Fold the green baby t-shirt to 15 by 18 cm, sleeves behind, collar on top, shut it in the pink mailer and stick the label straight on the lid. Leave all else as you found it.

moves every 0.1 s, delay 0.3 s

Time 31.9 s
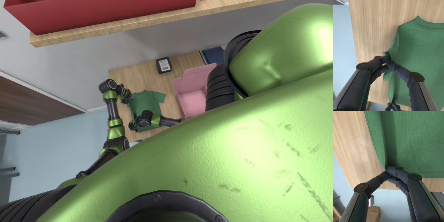C572 R443710284483599496595517524000t500494646i512506647m488505647e555654275 L423701336483598496595517525000t500507645i512496647m488496646e438649250

R504500500499500503500 L512499501499500503500
L507499500
R501500499500500501500
R500499499
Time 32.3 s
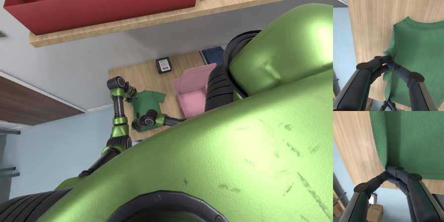C572 R449707284475597493593526525000t500494646i512506647m488505647e564650273 L434697336475597494593526525000t500507645i512496647m488496646e445646250

hold
hold
R500500499
L501500499
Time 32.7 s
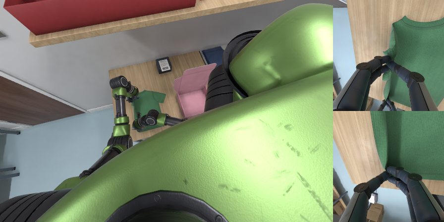C572 R450707284473596493593528525000t500494646i512506647m488505647e565650273 L435696337473596493593528525000t500507645i512496647m488496646e445646251

R501500499500500501500 L503500500500500502500
R501500499500500503500 L507501501500500503500
R502500500499500504500 L510501502500500504500
R503501500499500505500 L513503502499500505500
R504502500498500506500 L515505503498500506500
R504503499498500507500 L516507503498500507500
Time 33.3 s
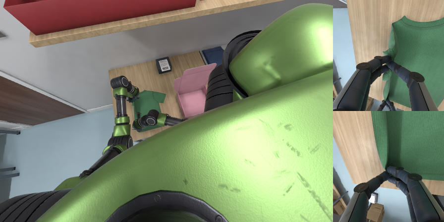C572 R446710285472596493593529524000t500494646i512506647m488505647e562652273 L433699338472596493593529524000t500506645i512496647m488496646e442648252

R503502500498500507500 L517508504499500507500
R503502500498500507500 L517509504499500507500
R503503500498500508500 L516511503498500507500
R503504499498500508500 L516513503498500508500
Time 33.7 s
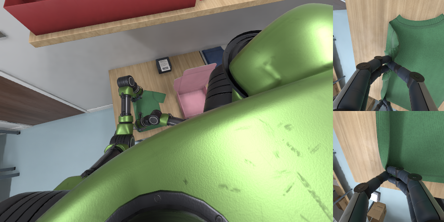C572 R451708284466594491591535524000t500494646i512506647m488505647e568649271 L440698338466594491590535525000t500506645i512497647m488496646e448645253

R503504500498500508500 L516515503498500508500
R503504500498500508500 L515516503499500508500
R502503500499500507500 L512516502499500507500
R501503499499500506500 L510514502499500505500
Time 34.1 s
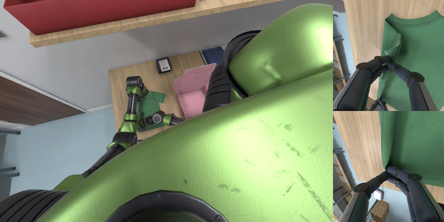C572 R451709284457589488586545523000t500494646i512506647m488505647e571648269 L447702340457589488586545524000t500506645i512497647m488496646e452644256

R501502499499500504500 L507511501499500504500
R501502499499500503500 L505507500
hold
hold
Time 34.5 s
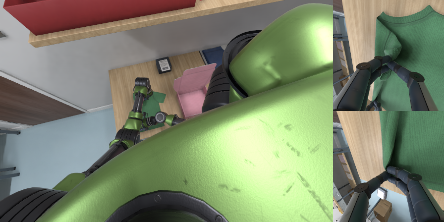C572 R452710284449585486582553522000t500494646i512506647m488505647e572647266 L451708341449585486582553523000t500506645i512497647m488496646e455642259

hold
hold
hold
L499500499
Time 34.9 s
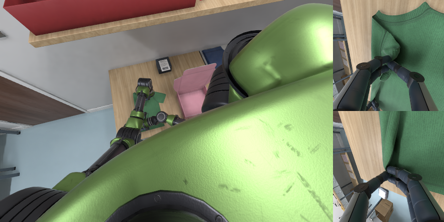C572 R452711284447584486581555521000t500494646i512506647m488505647e572647266 L452710341447584486581555522000t500506645i512497647m488496646e456641260

R499500498
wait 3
R501499499t500526484i500480489m500481490 Lt500476486i500520489m500518490
R501499499501500499500t500516489i500488493m500489493 L501499499t500485491i500511493m500510494
R502499499t500497497i500505498m500506498 L502499499501500499500t500503498i500494498m500494499
R502499499t500485500i500516500m500517500 L503498500t500517500i500484499m500483500
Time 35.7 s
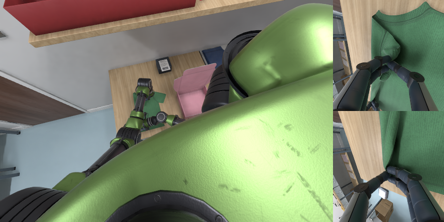C572 R452711284447584486581555521000t500494646i512506647m488505647e572647266 L452710341447584486581555522000t500506645i512497647m488496646e456641260

R502499500500500499500t500481501i500518501m500519501 Lt500519502i500480501m500481501
R502499500500500498500t500484501i500515501 L502499500500500499500t500515502m500485501
R502499500t500493500i500506500m500506500 L502499499500500498500t500506501i500492501m500494501
R502499499 L502499499i500498500
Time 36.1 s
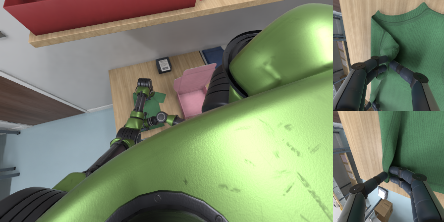C572 R453710284448584486581554522012t500486645i512514646m488514646e573647266 L453710341448584487581554523012t500515644i512487645m488486646e456642260

R502499499501500499500 L502499499
R502499499 L502499499501500499500
R502499500501500499500 L503499500
R502499500500500499500 L502499500500500498500
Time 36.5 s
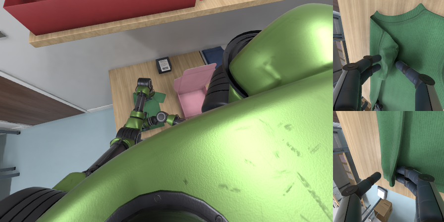C572 R454710284449585486582553522032t500475645i512524646m488524646e573647265 L453710342449585487582552523032t500525646i512476647m488476647e456642260

R502499500500500498500 L502499500
R502499499 L502499499500500499500
hold
hold
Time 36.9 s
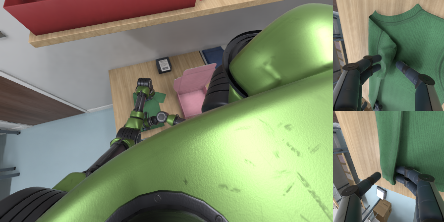C572 R454710285450586487583551522032t500475645i512524646m488524646e573646265 L454710342451586487583551523032t500525646i512477646m488476647e456642260

L500499499
hold
hold
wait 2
R501499499501500499500 L500498499501500499500
